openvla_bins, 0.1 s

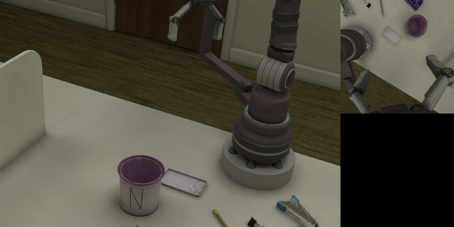R 48 -142 1024, -12 92 36, -85 9 -52, 92. Camera 757, 8 -84 -53

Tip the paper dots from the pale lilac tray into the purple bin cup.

127 134 126 132 126 126 255
